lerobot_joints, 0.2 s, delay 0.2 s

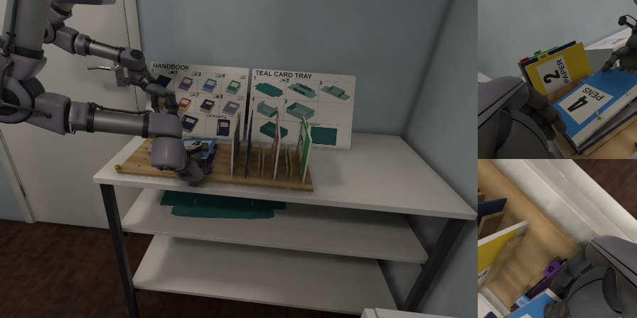R joints -30 4 109 56 -60 84, 280 -112 69, 33 94 -3, 18 -9 -98, 0, tips 16 40 124, 21 55 125, 5 54 125, -11 53 121, -30 56 109. L joints -51 17 128 67 -39 -52, 181 164 104, 11 -42 -90, -81 49 -33, 30, tips 15 -24 124, 22 -69 126, 5 -69 125, -11 -40 66, -27 -38 60. Torso joints 602. Base. Camera 193 -885 491, 23 85 -48, 97 -24 5
{"right_j1.pos": -30.0, "right_j2.pos": 4.2, "right_j3.pos": 108.8, "right_j4.pos": 56.4, "right_j5.pos": -59.9, "right_j6.pos": 84.5, "right_grip.pos": 0, "right_thumb_x.pos": 15.7, "right_thumb_y.pos": 39.9, "right_thumb_z.pos": 124.3, "right_index_x.pos": 21.2, "right_index_y.pos": 55.4, "right_index_z.pos": 124.6, "right_middle_x.pos": 5.0, "right_middle_y.pos": 54.1, "right_middle_z.pos": 124.9, "right_ring_x.pos": -11.3, "right_ring_y.pos": 53.1, "right_ring_z.pos": 120.8, "right_little_x.pos": -29.9, "right_little_y.pos": 56.0, "right_little_z.pos": 108.8, "left_j1.pos": -51.2, "left_j2.pos": 16.5, "left_j3.pos": 128.4, "left_j4.pos": 66.9, "left_j5.pos": -38.6, "left_j6.pos": -51.6, "left_grip.pos": 31, "left_thumb_x.pos": 14.8, "left_thumb_y.pos": -24.2, "left_thumb_z.pos": 124.0, "left_index_x.pos": 22.4, "left_index_y.pos": -69.0, "left_index_z.pos": 125.5, "left_middle_x.pos": 5.0, "left_middle_y.pos": -68.9, "left_middle_z.pos": 125.0, "left_ring_x.pos": -11.3, "left_ring_y.pos": -39.9, "left_ring_z.pos": 66.0, "left_little_x.pos": -27.1, "left_little_y.pos": -37.7, "left_little_z.pos": 59.7, "t1.pos": 602.3, "forward.pos": 0.0, "left.pos": 0.0, "turn_left.pos": 0.0}

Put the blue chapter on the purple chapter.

{"right_j1.pos": -30.6, "right_j2.pos": -1.2, "right_j3.pos": 112.1, "right_j4.pos": 42.0, "right_j5.pos": -62.5, "right_j6.pos": 89.8, "right_grip.pos": 0, "right_thumb_x.pos": 21.5, "right_thumb_y.pos": 72.8, "right_thumb_z.pos": 107.4, "right_index_x.pos": 20.0, "right_index_y.pos": 37.3, "right_index_z.pos": 116.8, "right_middle_x.pos": 5.0, "right_middle_y.pos": 42.7, "right_middle_z.pos": 119.3, "right_ring_x.pos": -11.4, "right_ring_y.pos": 51.3, "right_ring_z.pos": 120.0, "right_little_x.pos": -30.6, "right_little_y.pos": 55.1, "right_little_z.pos": 108.5, "left_j1.pos": -51.1, "left_j2.pos": 16.4, "left_j3.pos": 128.4, "left_j4.pos": 66.9, "left_j5.pos": -38.7, "left_j6.pos": -51.6, "left_grip.pos": 31, "left_thumb_x.pos": 14.8, "left_thumb_y.pos": -24.1, "left_thumb_z.pos": 124.0, "left_index_x.pos": 22.2, "left_index_y.pos": -69.2, "left_index_z.pos": 125.5, "left_middle_x.pos": 5.0, "left_middle_y.pos": -69.1, "left_middle_z.pos": 125.1, "left_ring_x.pos": -11.3, "left_ring_y.pos": -39.9, "left_ring_z.pos": 66.1, "left_little_x.pos": -27.1, "left_little_y.pos": -37.9, "left_little_z.pos": 59.5, "t1.pos": 602.3, "forward.pos": 0.0, "left.pos": -0.2, "turn_left.pos": 0.0}
